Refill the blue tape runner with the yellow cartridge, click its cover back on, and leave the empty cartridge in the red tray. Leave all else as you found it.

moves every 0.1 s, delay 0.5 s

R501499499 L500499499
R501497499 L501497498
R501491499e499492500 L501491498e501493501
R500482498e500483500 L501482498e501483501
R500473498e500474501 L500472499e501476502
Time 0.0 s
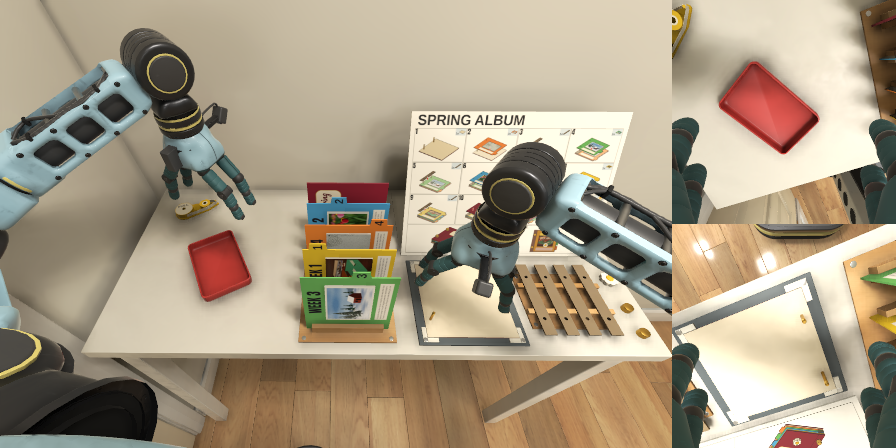C549 R549613318500600500407500536112t519434631i519566631m481566631r481434631e600567262 L442595352500600500593500464112t519566631i519434631m481434631r481566631e391564300

R500470498e500473501 L500469499e502475502
R501468499e499472501 L500467499e502475503
R501470499e499472501 L501470499e502475502
R501472499e499472500 L501471499e502474501
R500470499e499471500 L501470498e501472501
R500469499e499470500 L500469498e501470501
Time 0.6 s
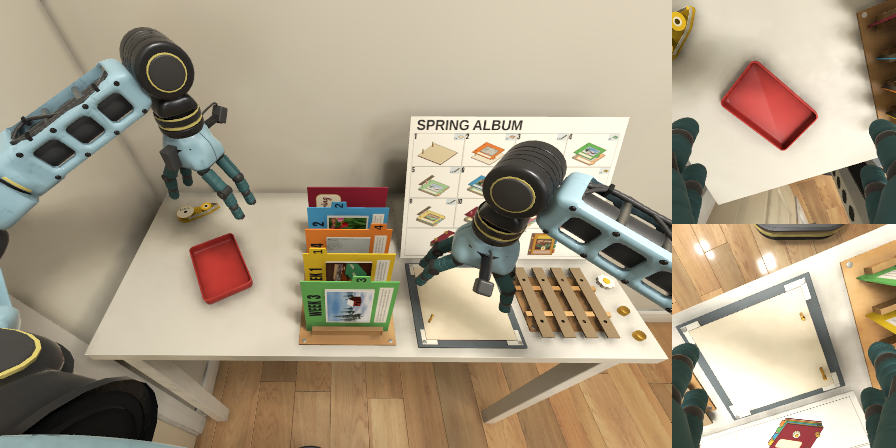C549 R549612318500600500407500537112t519434631i519566631m481566631r481434631e600566262 L443595352500600500593500463112t519566631i519434631m481434631r481566631e391564300

R500470499e499470500 L500470498e500469500
R501476498e500473500 L500476498e500471499
Re500480500
R501493498
hold
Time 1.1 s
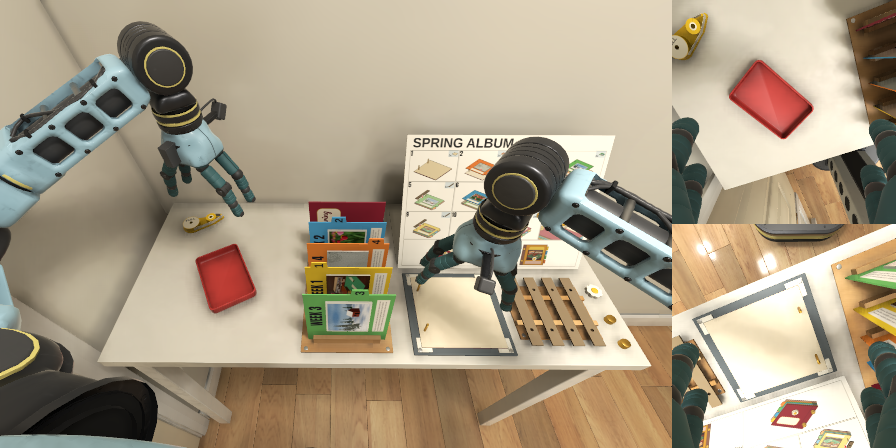C549 R549611318500600500407500537112t519434631i519566631m481566631r481434631e600566262 L443593352500600500593500464112t519566631i519434631m481434631r481566631e392564300

hold
hold
R501498499500503500500t500506500i500494500m500494500r500506500 L505498499500509500500t500494500i500506500m500506500r500494500e502499503
R501497498500505500500t500512500i500488500m500488500r500512500 L510499499500520500500t500488500i500512500m500512500r500488500e505500506
R502496498500509500500t500512500 L518501500500536499500t500488500i500512500m500512500r500488500e510501511
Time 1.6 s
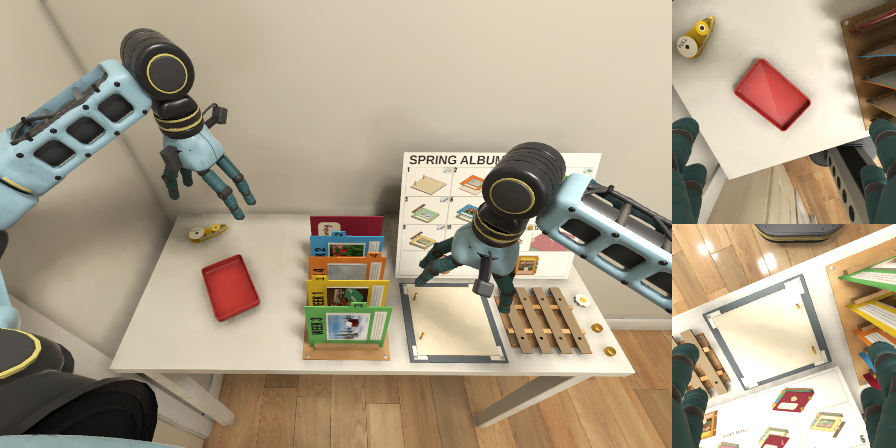C549 R549613318500600500407500537112t519434631i519566631m481566631r481434631e600566262 L442595352500600500593500464112t519566631i519434631m481434631r481566631e391564300

R502496497500512500500t500505501i500494502m500494502r500506502 L524502501500548499500t500489500i500511500m500511500r500489500e513502514
R503495497501516500500t500521501i500468500m500468500r500532500 L529503501500559499500t500489500i500511500m500511500r500489500e516504516
R503494497501519500500t500505500i500492501m500492501r500508501 L531503502500564499500t500489500i500511500m500511500r500489500e516499517
R503492496500523500500t500523498i500464496m500464496r500536496 L532503501501568498500t500490500i500511500m500511500r500489500
R503491496500526500500t500491498i500513497m500513497r500487497 L533503502501569498500t500489500i500518500m500518500r500482500
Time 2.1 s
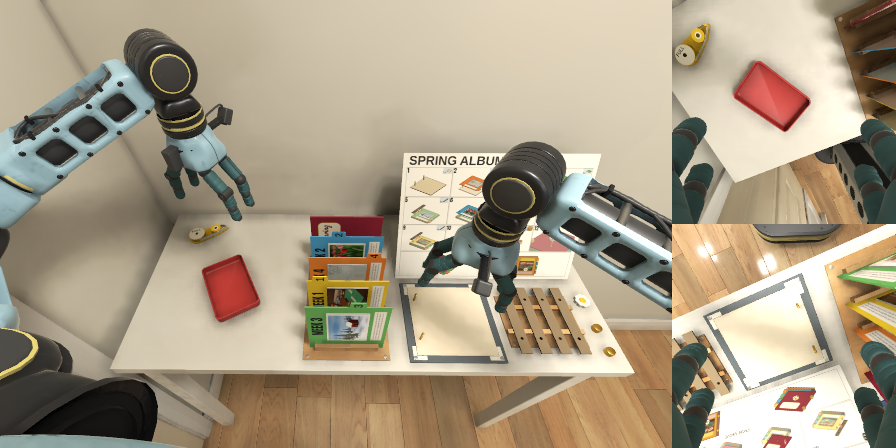C549 R549612318500600500408500539100t519443632i519558632m481558632r481442632e600566262 L444595352500600500589500454100t519558631i519441631m481441631r481559631e392564300

R504491496500529500500 L533503501501570498500t500497500i500503500m500503500r500497500
R504491496500530500500 L534503502501570498500t500487498i500519497m500519497r500481497e521501517
R505492496500531500500i500511499m500511499r500489499 L534504502501570498500t500502499i500496499m500496499r500504499e522499517
R505492495500531500500 L534503502501570497500t500503500e522499516
R505493495500532500500 L533503501501570497500e523502515
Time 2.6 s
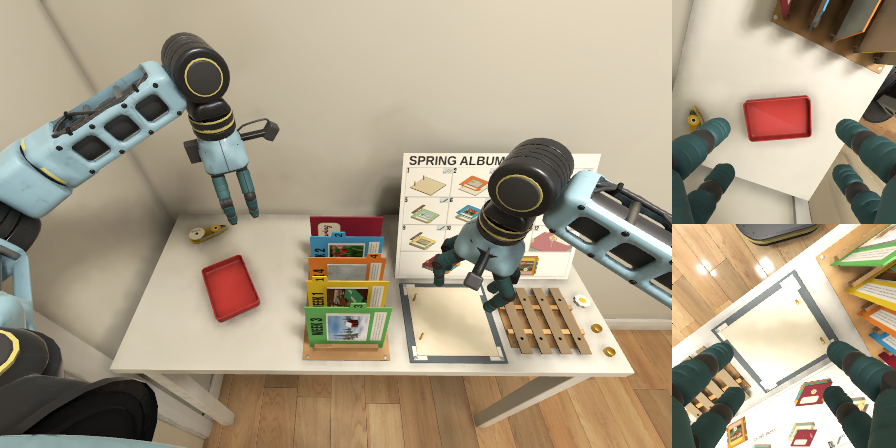C549 R550610317500600500420500559054t519462632i519532633m481532633r481468633e601566261 L455597353501600499530499405069t519542631i519457631m481457631r481543631e397564306

R504493495500532500500 L533503501502569497500e525503515
R504494495500532500500e504494497 L533504501502569497500e524503514
R504494496501531500500e505492497 L533504502503570497500t500501500
R504495496501531500500e505492497 L533504502503570497500
R504495496500531501500e504495497 L533503501503570497500
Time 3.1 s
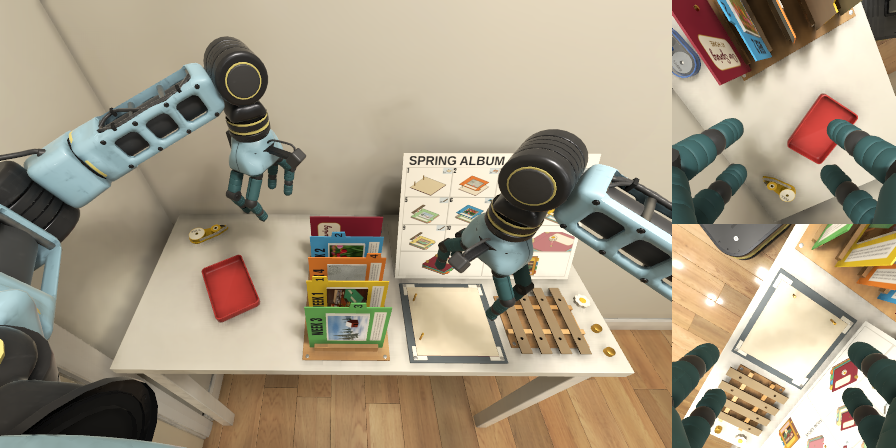C549 R551607316500600500449500586088t519448631i519552631m481552631r481448631e602566261 L467598354503600498442500419059t519538631i519463631m481463631r481537631e405565312

R504496495500532501500 L533503501503570497500
R504497495500532501500 L533503501503570497500
R504498495500532500500 L533504502504570497500
R504498496500531500500 L533504502504570497500
R504499496500529500500 L533504502504570496500
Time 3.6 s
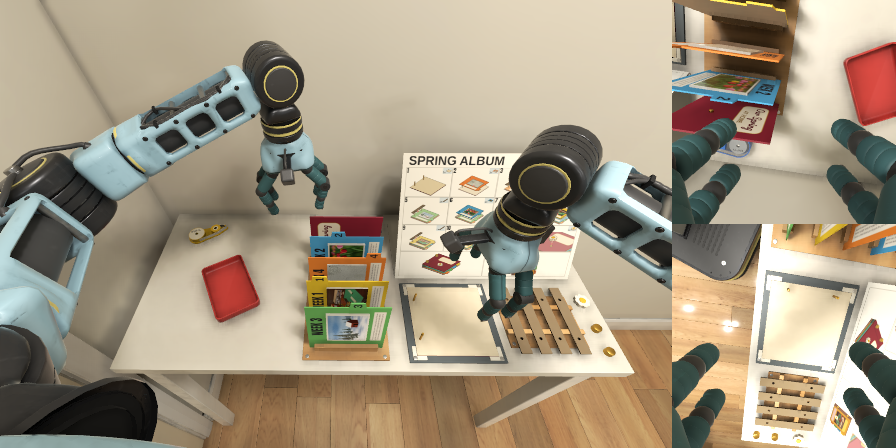C549 R552605315500600500489500599088t519448631i519552631m481552631r481448631e603564259 L480600355505600497400504497064t519540631i519460631m481460631r481540631e413566317

R504499496500527500500 L533503501504569496500
R503499496500524500500 L533503501504569496500
R503499497500522500500 L532503501505568496500
R502499497500518500500 L530503501504562496500
R502499498500515500500 L525503501504554497500
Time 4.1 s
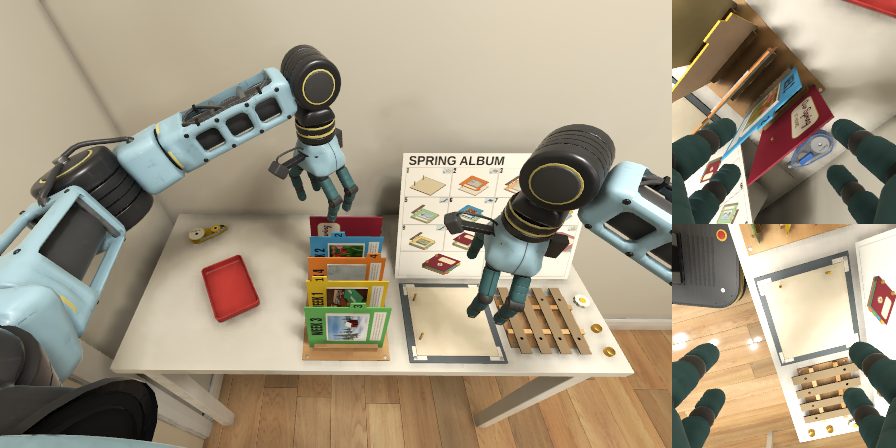C549 R554604314500600500530500595088t519448631i519552631m481552631r481448631e604564258 L492602356506600497437506578064t519540631i519460631m481460631r481540631e423566321

R501500498500511500500 L519502500503540497500
R501500498500508500500 L512501500503527498500
L506500499502515499500
L503500499501508499500
hold
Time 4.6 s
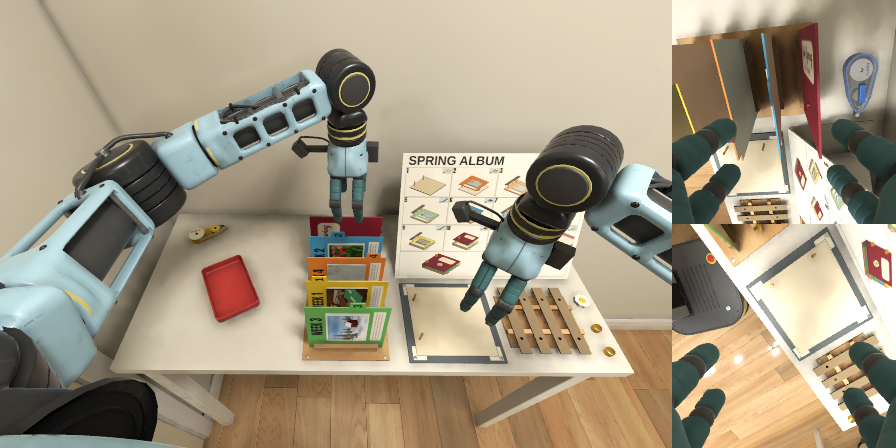C549 R555604313500600500558500582088t519448631i519552631m481552631r481448631e605565257 L505603357507600496520503598064t519540631i519460631m481460631r481540631e434565324

hold
L500499499500500500500
hold
hold
hold
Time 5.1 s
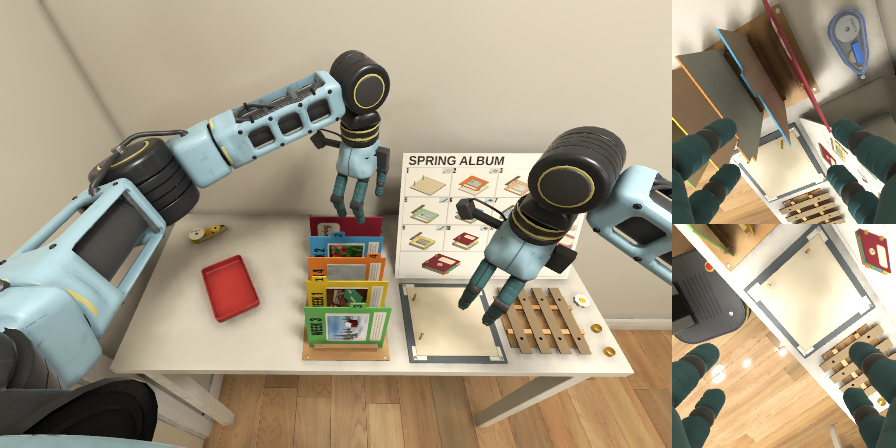C549 R555604313500600500565500576088t519448631i519552631m481552631r481448631e605566257 L509604357508600496549500587064t519540631i519460631m481460631r481540631e438565324

R499499498 L499499498
hold
L499499498
R499499498 L499499498
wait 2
R500499499
hold
B501499503
B506498511
B512496524
B519494537
B525492549
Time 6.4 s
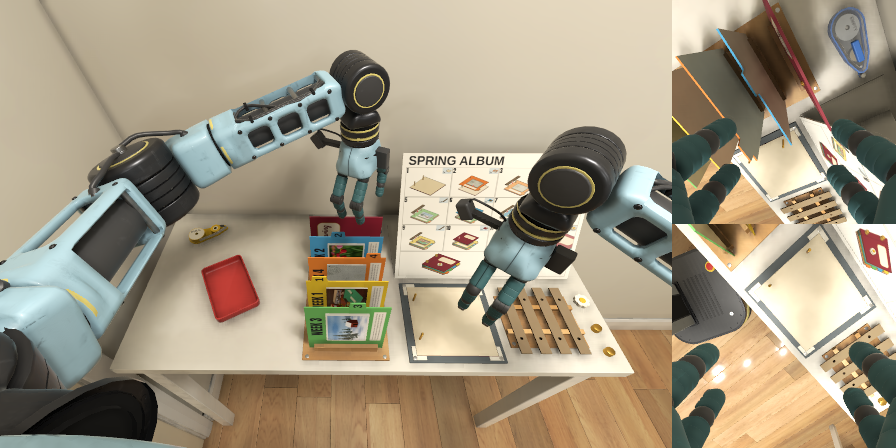C549 R555604312500600500565500576088t519448631i519552631m481552631r481448631e605566256 L509604357508600496550500587064t519540631i519460631m481460631r481540631e438565324

B530490559
B534489568
B538488574
B540488579
B541488581
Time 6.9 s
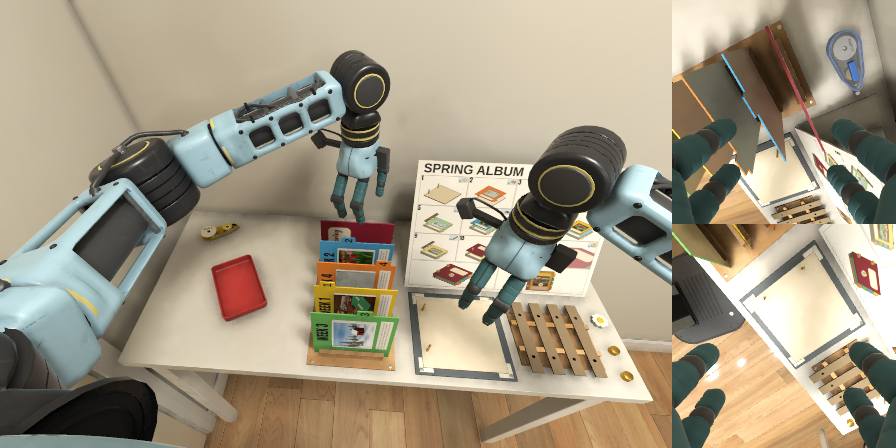C549 R556604313500600500565500576088t519448631i519552631m481552631r481448631e605566254 L509604358508600496550500587064t519540631i519460631m481460631r481540631e440565325

B541488580
B540488577
B537489572
B533490565
B528491556
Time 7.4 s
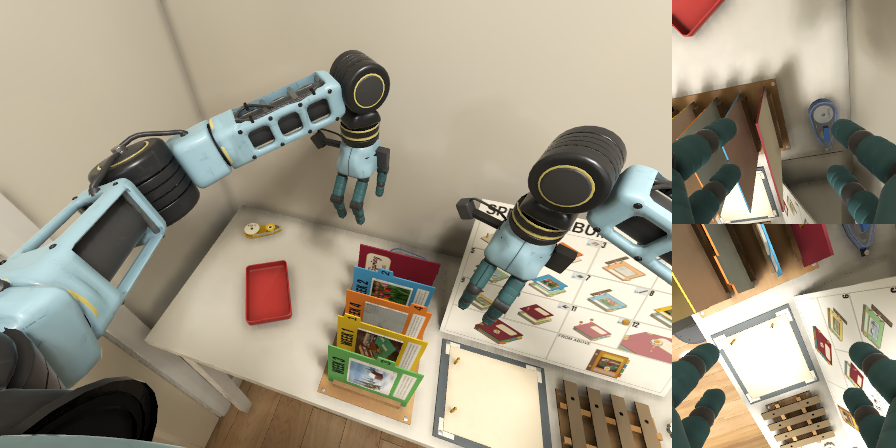C549 R555604313500600500565500576088t519448631i519552631m481552631r481448631e604566252 L509604357508600496550500587064t519540631i519460631m481460631r481540631e440565324

B523493546
B517495535
B511496522
hold
hold
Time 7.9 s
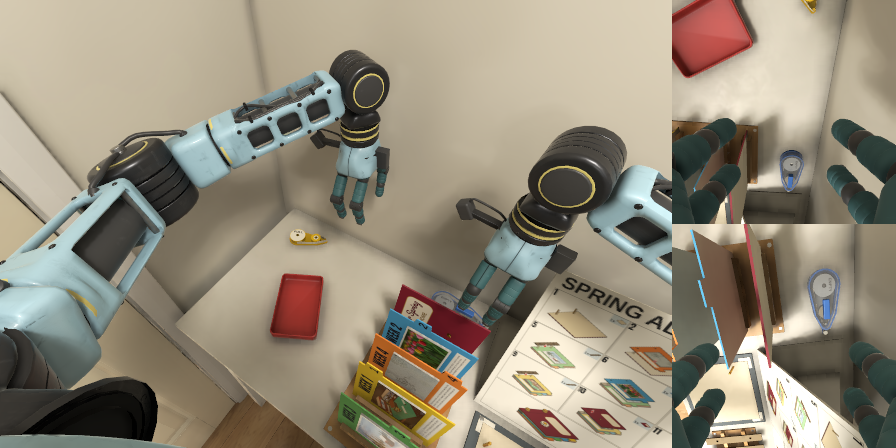C550 R555604312500600500565500576088t519448631i519552631m481552631r481448631e604565252 L508604357508600496550500587064t519540631i519460631m481460631r481540631e439565324

hold
hold
hold
R501501501
R505506503
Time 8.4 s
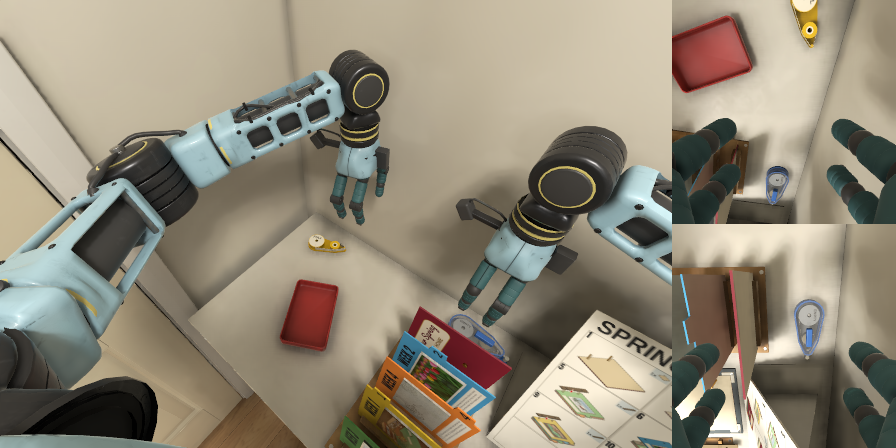C550 R555604312500600500565500576088t519448631i519552631m481552631r481448631e605565256 L508604357508600496550500587064t519540631i519460631m481460631r481540631e438565323

R510512506
R516526510
R520538512
R520549511
R518554508
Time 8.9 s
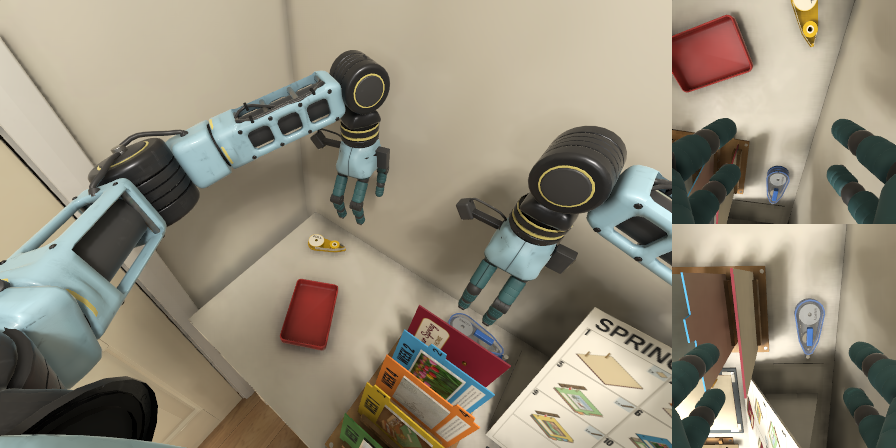C550 R555604312500600500564500576088t519448631i519552631m481552631r481448631e605566256 L509604357508600496550500587064t519540631i519460631m481460631r481540631e438565324

R515557504
R512557501
R509556499
R508555498e496517494
R506553497e495516496
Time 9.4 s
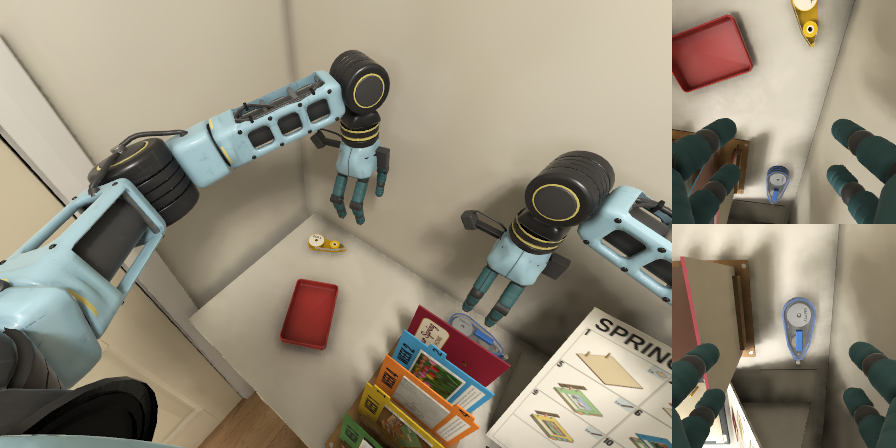C549 R562616317500600500565501576088t519448631i519552631m481552631r481448631e605569255 L509604357508600496550500587064t519540631i519460631m481460631r481540631e438565324

R506550496e495515496
R505542497
R504533497
R503520498
R502511499
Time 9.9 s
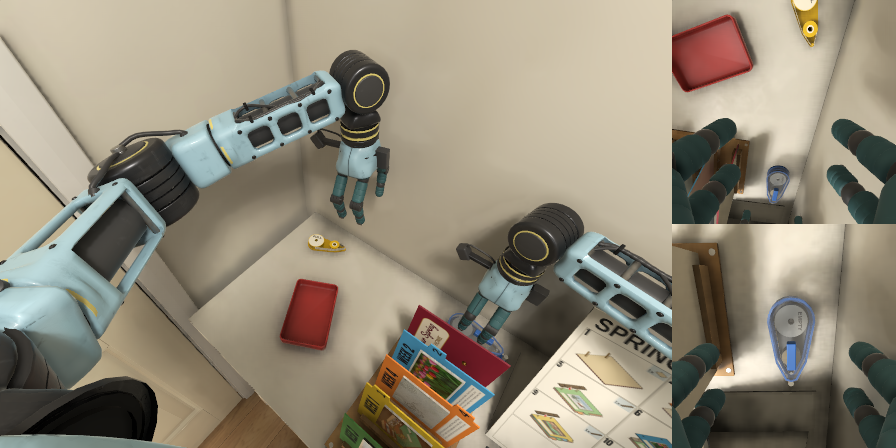C549 R566638317500600499565501576088t519448631i519552631m481552631r481448631e605577252 L509604357508600496550500587064t519540631i519460631m481460631r481540631e438565324

hold
hold
hold
Ri500501499
R501500500t500506501i500496500m500496500r500505500
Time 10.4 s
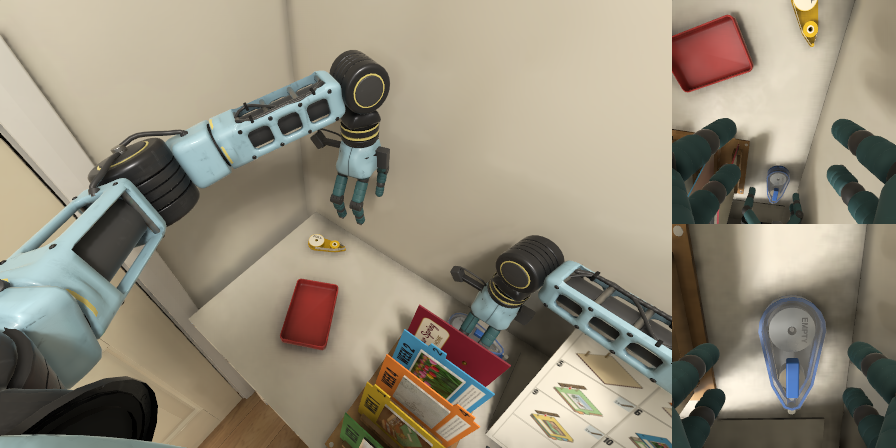C549 R568652317500600500564500577087t519448631i519552631m481552631r481448631e603581250 L509604357508600496550500587064t519540631i519460631m481460631r481540631e438565324

R502504501t500506500
R504509503i500495500m500496500
R505518504t500504500i500496500m500496500r500505500
R505524504498500501500t500505500i500496500m500496500r500505500
R505525504t500505500i500497499m500497499r500505500
R505522503t500505500i500497499m500497499r500505500
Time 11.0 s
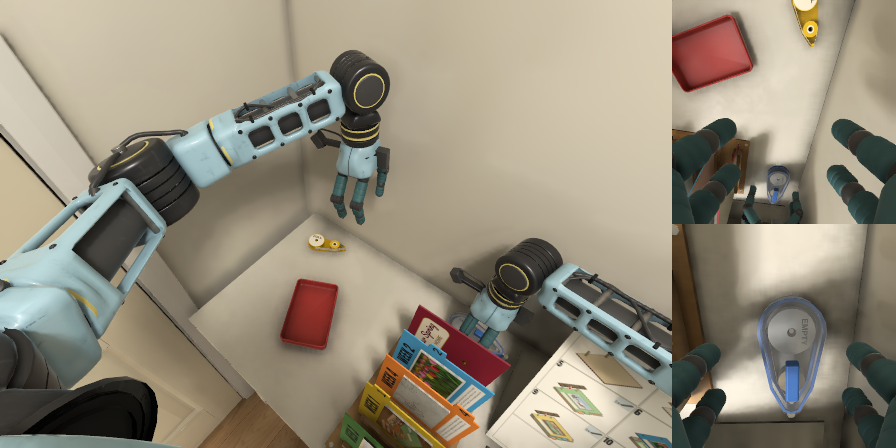C549 R568653317500600501564499577083t519451631i519550631m481550631r481449631e603582250 L509604357508600496550500587064t519540631i519460631m481460631r481540631e438565325

R505516503t500505500i500496499m500497499r500505500
Rt500505500i500501500m500496500r500505500
Rt500505500i500501500m500495500r500505500
Rt500505500m500495500r500505500
Rt500505500m500495500r500505500
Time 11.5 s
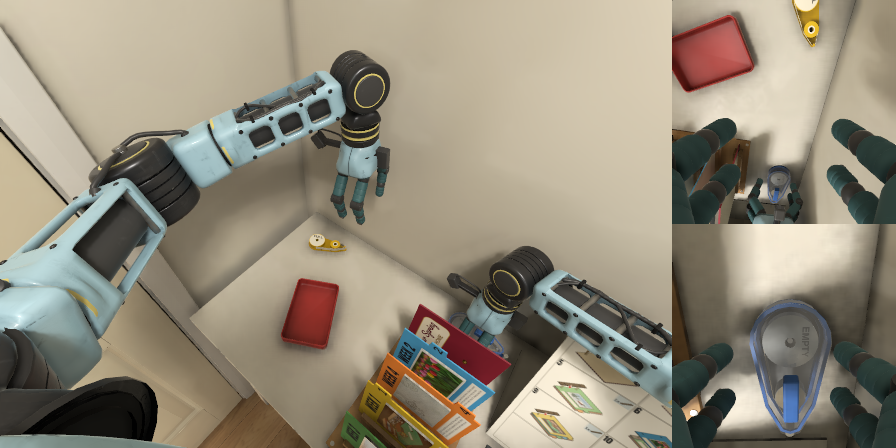C549 R569659318501600501564499577067t519458631i519541632m481542632r481456631e602584252 L509604358508600496550500587064t519540631i519460631m481460631r481540631e439565325

Rt500499500m500495500r500505500
Rt500499500m500495500r500505500
Rm500499500r500505500
Rr500505500
Rr500505500
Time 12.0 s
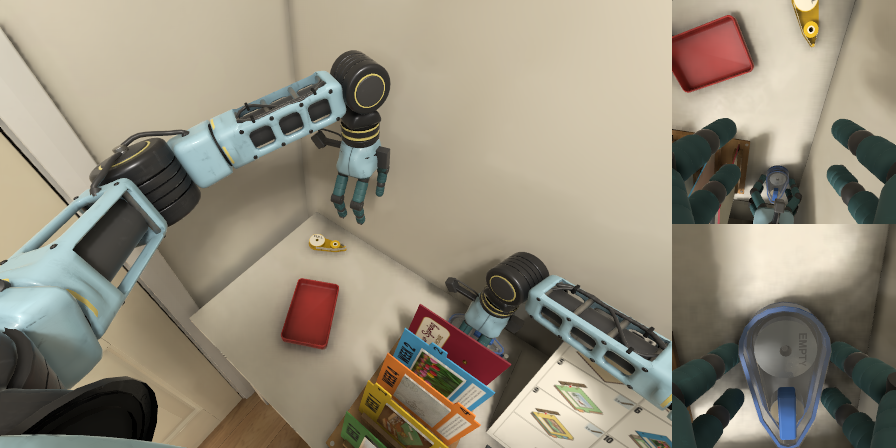C549 R569662318501600501564498577057t519464631i519538632m481535631r481463631e601586252 L509604358508600496550500587064t519540631i519460631m481460631r481540631e439565325

Rr500505500
Rt500501500i500499499m500498499r500502500
Rt500510498i500484497m500484496r500514496
Rt500520496i500471492m500471491r500528491
Rt500526494i500463488m500463486r500536485
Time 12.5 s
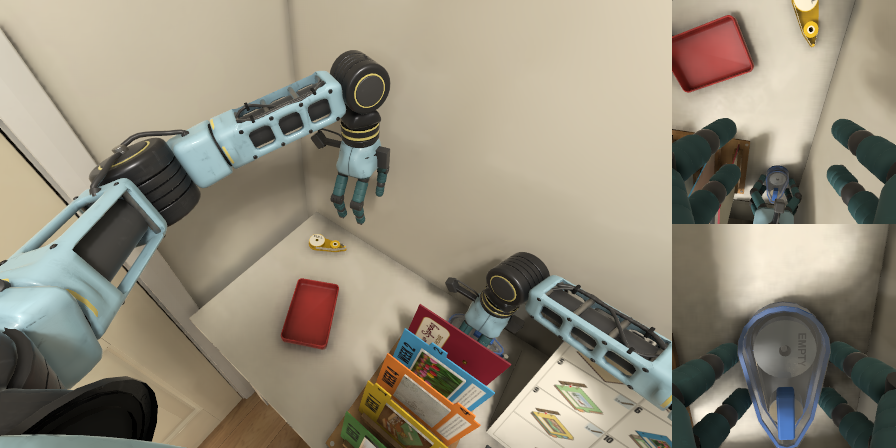C549 R569662318501600501563498577058t519463631i519537632m481532632r481470631e601586252 L509604358508600496550500587064t519540631i519460631m481460631r481540631e439565325

Rt500525494m500465486
R503498502i500465488
R502489503
R499479505
R488471513
R476468522
R462474531e473492534
R453481537
R446488541
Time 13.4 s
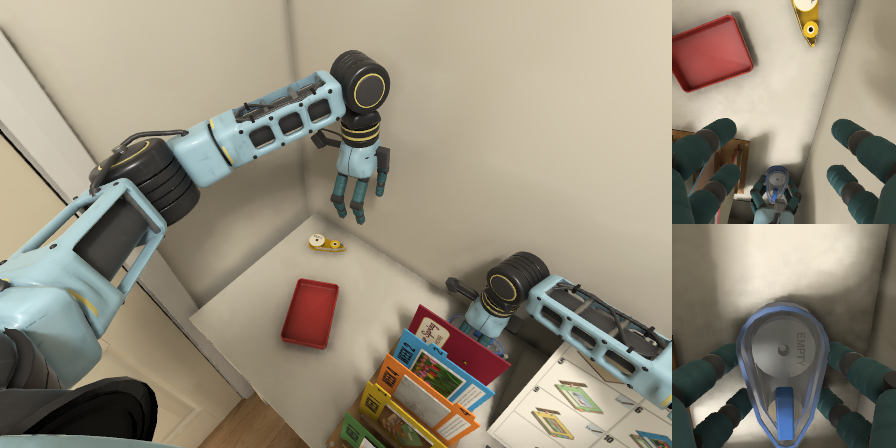C549 R569662318501600500563499577053t519465631i519534632m481529631r481472631e600586252 L509604358508600496550500587064t519540631i519460631m481460631r481540631e439565325

R441492543500499500500
R436495544500494500500
R435497543500486500500
R440498538500470501500
R449497531501454501500
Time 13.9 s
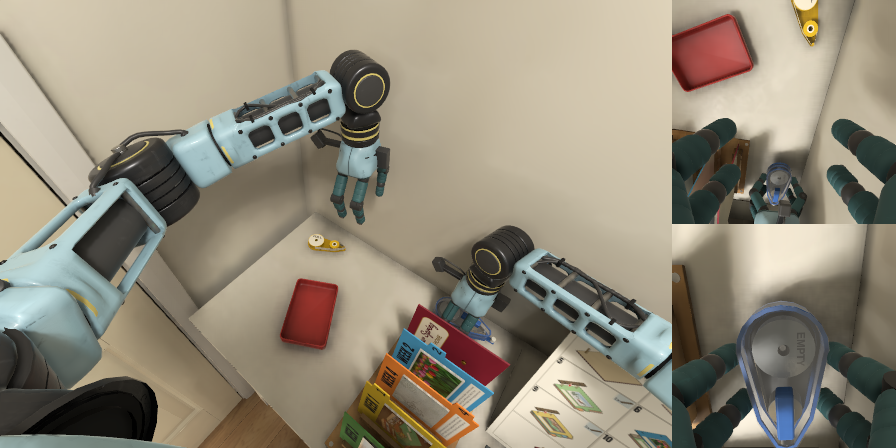C549 R559654325500600499564501577053t519465631i519534632m481529631r481472631e594583259 L509604358508600496550500587064t519540631i519460631m481460631r481540631e438565325

R466497519501442501500
R482497508501436501500
R494498500501437501500
R501498496501440501500
R503498495501445501500e508498501
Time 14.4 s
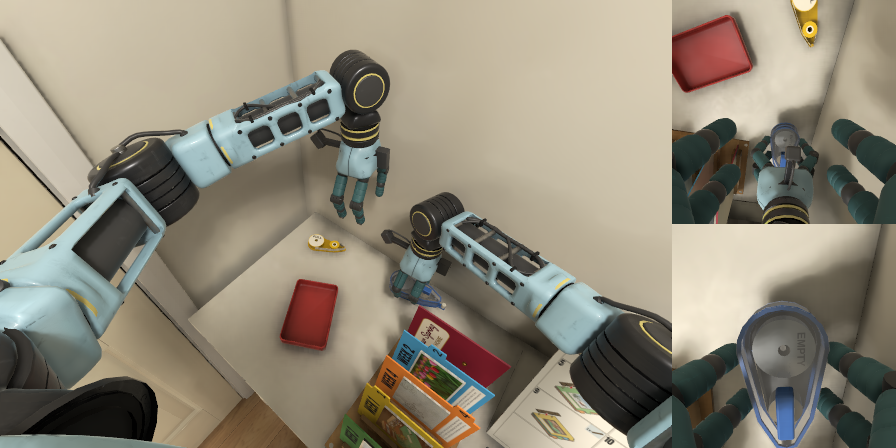C550 R537652341500600498555502584053t519465631i519534632m481529631r481472631e568581274 L509604357508600496550500587064t519540631i519460631m481460631r481540631e438565324

R504499494500449501500
R504499495500452501500
R505499496500454501500m500467487r500536485
R506499498501454501500
R506499499501454501500
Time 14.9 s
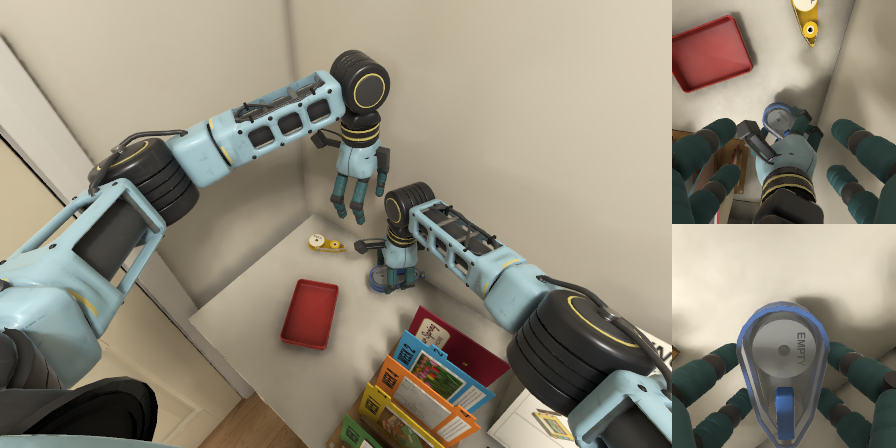C550 R528652346500600498480502598053t519465631i519534632m481529631r481472631e555577277 L509604357508600496550500587064t519540631i519460631m481460631r481540631e439565324

R506499499501452501500
R506499499501451501500
R505499499501452501500
R505498497501455501500
R503498495501459501500e507497501
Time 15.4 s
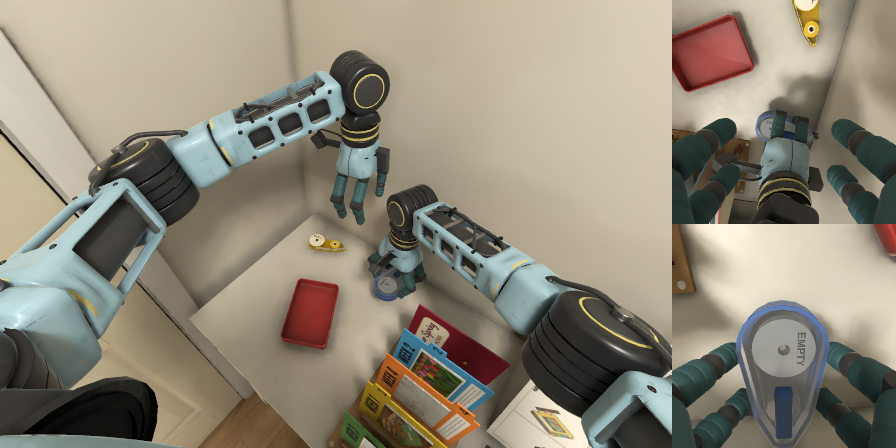C549 R529652345499600497426501567053t519465631i519534632m481528631r481471631e559577278 L509604358508600496550500587064t519540631i519460631m481460631r481540631e439565325

R503498494501462501500 L500500497500499500500
R503498495500461501500 L500506496502494500500
R504499495500458501500 L500515495503487499500
R504499495500451501500 L500529494505478498500
R505500494500444501500 L500542492506471497500
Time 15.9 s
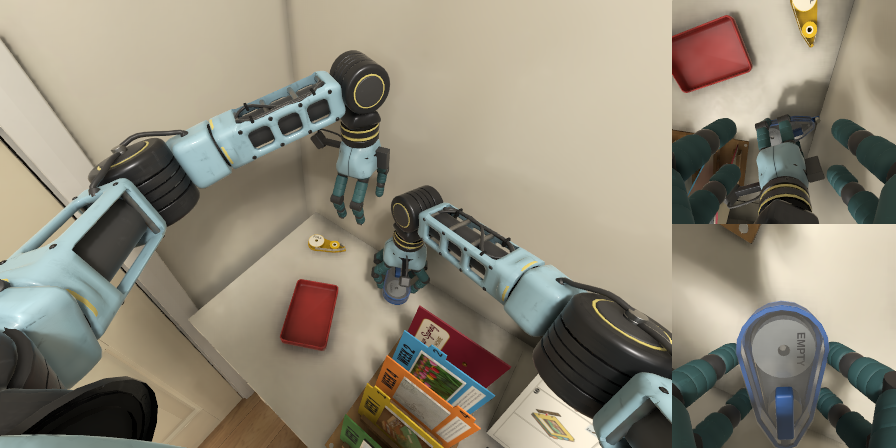C550 R531652344499600497401499512053t519465631i519534632m481529631r481471631e561578276 L509604357508600496550500587064t519540631i519460631m481460631r481540631e438565324

R505503493500438502500 L500556491507468497500
R505508493500436502500 L501566491506469496500
R504519494500445502500 L500572492505474496500
R504528495501457501500 L500572494504480496500
R502529496501474501500 L500567495503487497500
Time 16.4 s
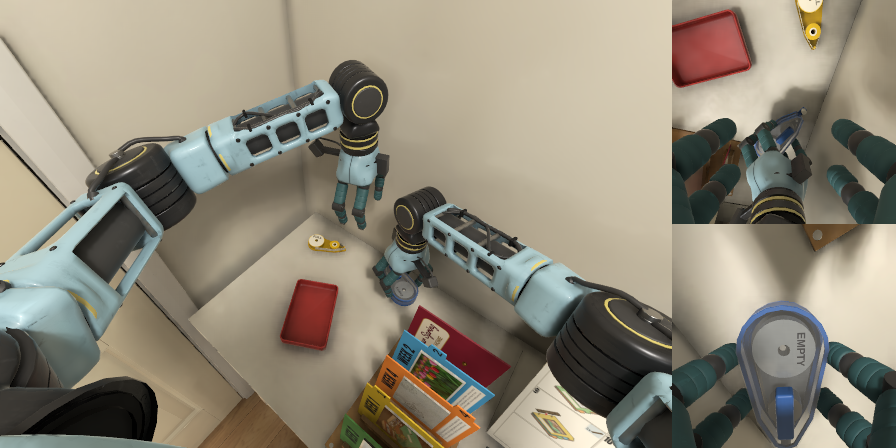C550 R532652342499600497409498458053t519465631i519534632m481529631r481471631e564577277 L509608356509600499540497591064t519540631i519460631m481460631r481540631e436567323

R501523497501486500500 L500560496502492498500
R501514497 L500547497
L500534498
L500520498
hold
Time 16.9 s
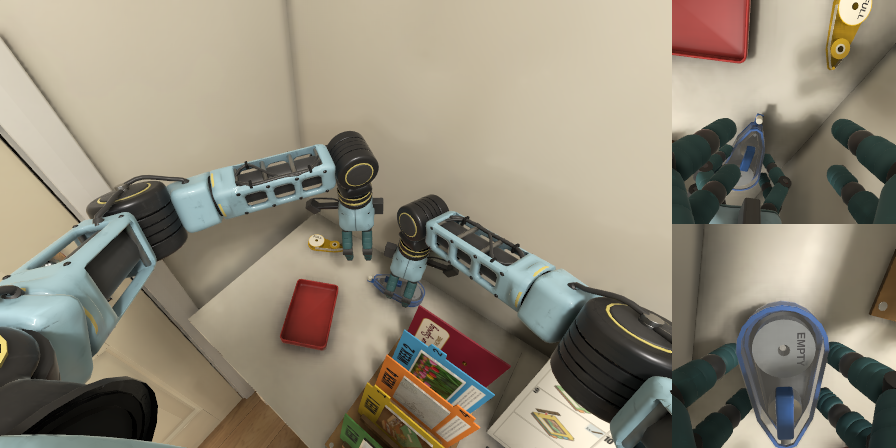C549 R534657341499600496462496407053t519465631i519534632m481529631r481471631e565579276 L509632354511599510503490599064t519540631i519460631m481460631r481540631e432578319

hold
hold
hold
hold
hold
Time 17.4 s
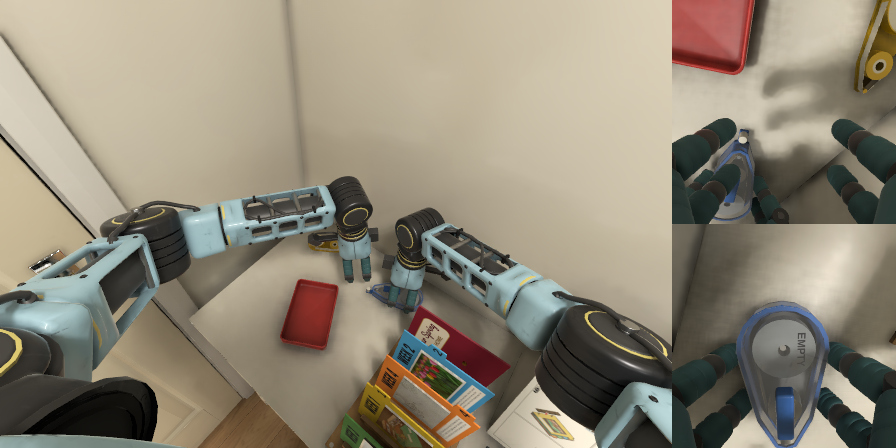C549 R534662341499600497474497404053t519465630i519534632m481529631r481472631e562581275 L509650354512598512496488599064t519540631i519460631m481460631r481540631e433585316

hold
L501499500
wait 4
L502505500
L504511501500501501500
L505520502
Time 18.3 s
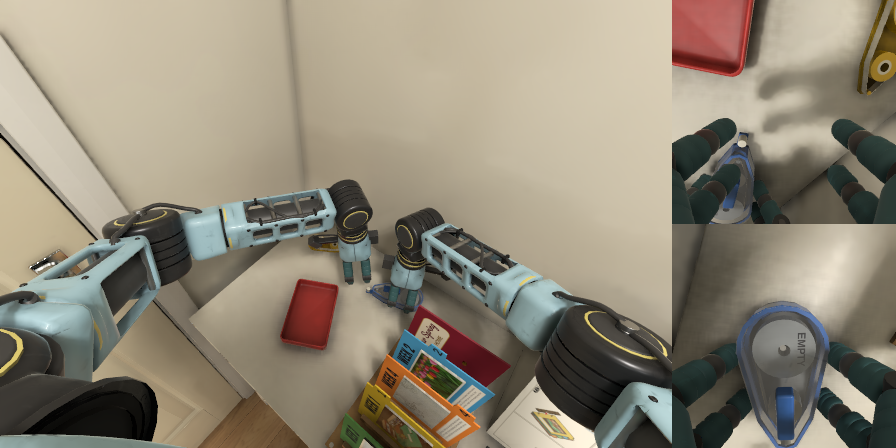C549 R534662341499600497474497403053t519465630i519534632m481529631r481472631e562581276 L509651354512598512496488599064t519540631i519460631m481460631r481540631e433586316

L504525502501502501500
L503525501
L502522501
L501515499
L500508499500500500500
Lm500500501
hold
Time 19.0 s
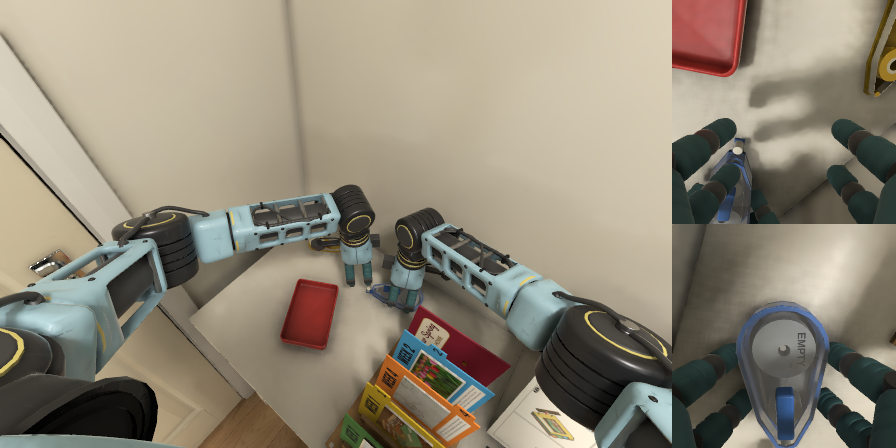C549 R534662341499600497474497403053t519465630i519534632m481529631r481472631e562581275 L510656355512599512497488599064t519540631i519460631m481460631r481540631e436587315

hold
R501500498500500502500
R501499498500500503500
R501497498500500505500e510498500 Lm500499502
R501496498501500505500
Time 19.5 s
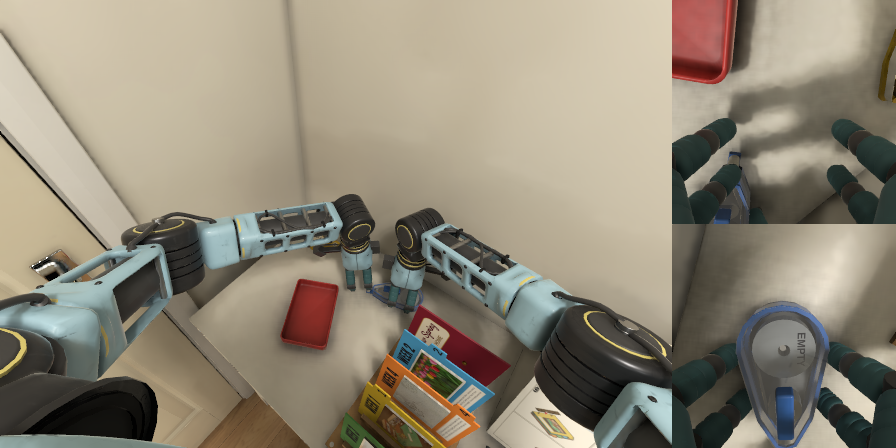C549 R534663341500600498474498403053t519465630i519534632m481529631r481472631e562581276 L511661355512599512498488599064t519540631i519460631m481460630r481540631e438589315

R502494498501500506500 Lm500499502
R502492498501500506500 L500504499
R502490498501500506500
R502491499501500506500
R503490499501500505500 Lm500498501
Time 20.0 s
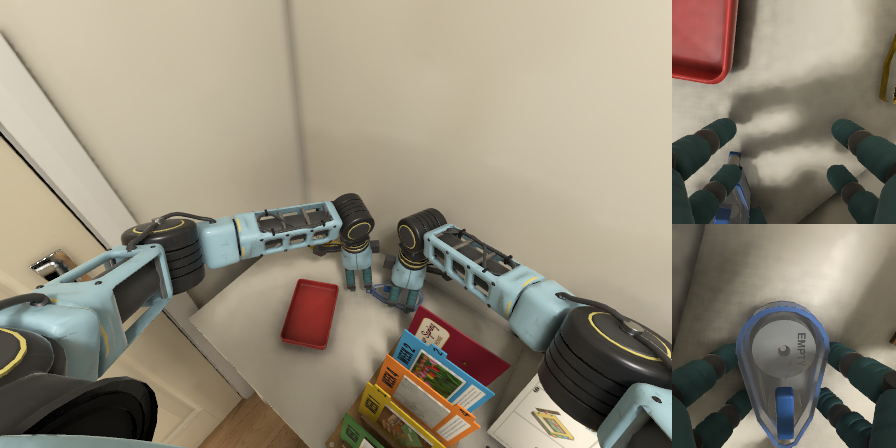C549 R534662341497600498474497403053t519465630i519534632m481529631r481471631e563581275 L511660355513599511498489599064t519540631i519460631m481460630r481540631e438589315

R503489499 L500504500
R504487499 L500501500
R503486499 L500497500
R503489499 Lm500498501
L500497499
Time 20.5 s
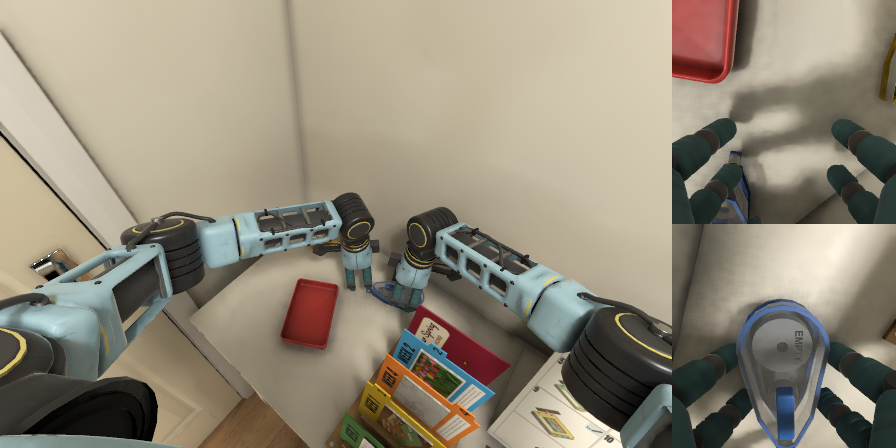C549 R534660341491600499474497403053t519465630i519534632m481529631r481472631e569580275 L511660355513599511498489599064t519540631i519460631m481461631r481540631e438589315

R501496498
hold
Lm500501499
hold
R500498498 L500498499
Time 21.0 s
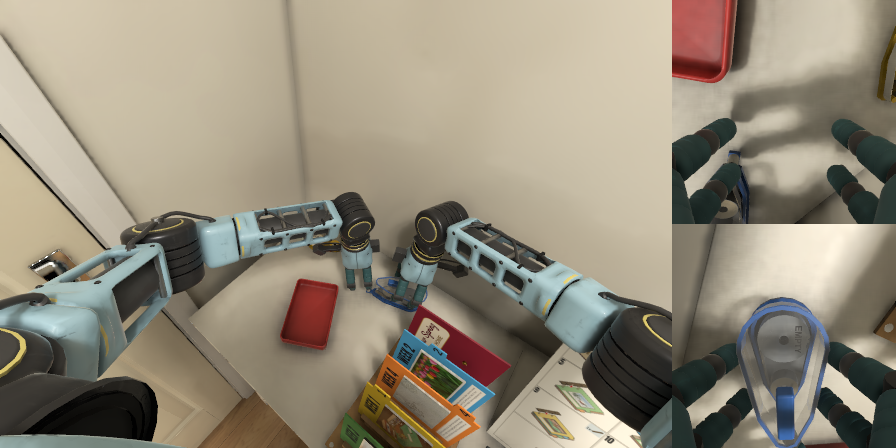C549 R535655340488599500474497403053t519465630i519534632m481529631r481472631e574579274 L511660355512599511498489599064t519540631i519460631m481460632r481540631e438588315

R501492498 L501490499500498500500
R504486495 L502482498499494499500
R515484487500500499500 L505479496497481498500
R526486477500500498500 L509482493495467497500e508498502
R538489468500500496500 L514488490493453497500
R544491463500500495500 L517493489492444497500
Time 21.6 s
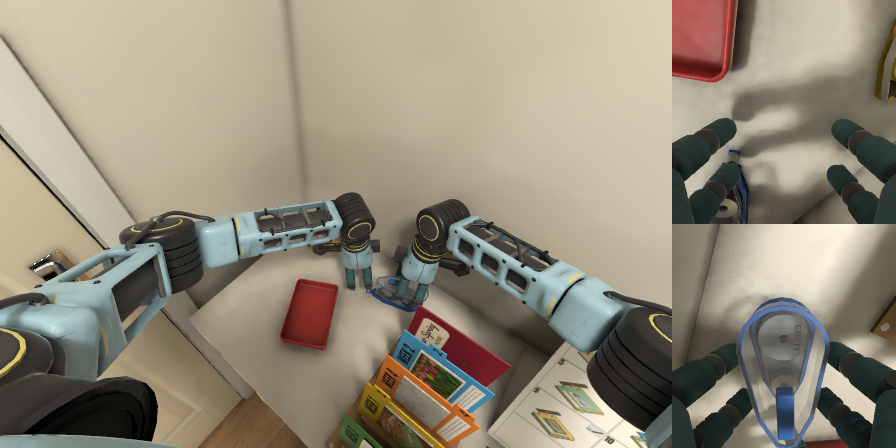C549 R535655340488599500474497403053t519465630i519534632m481529631r481472631e574579273 L511659355512599512498488599064t519540631i519460631m481460631r481540631e437588314

R548492460500500495500e548490471 L517496488492439497500
R548493460499500495500 L517498488492437496500
R546494461499500495500 L517499488492436496500
R542495464499500495500 L517499488493436497500
R534496470499500496500 L517500488493436498500
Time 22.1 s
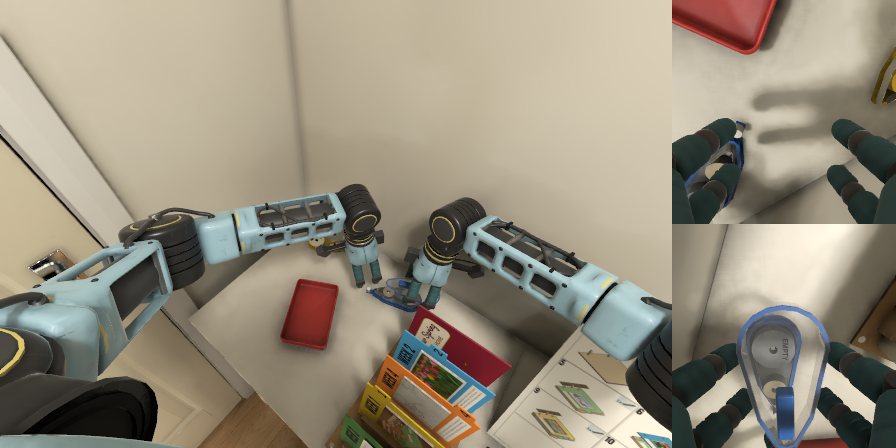C550 R542650335490599500474498403053t519465630i519534632m481529631r481472631e584577270 L513653354511599511471492595064t519540631i519460631m481460631r481540631e438587315

R526496478499500497500 L517499488494436499500
R516498486 L517500489494437499500
L516500489495439499500
L515500489495440499500
R500499498 L515500489496440500500
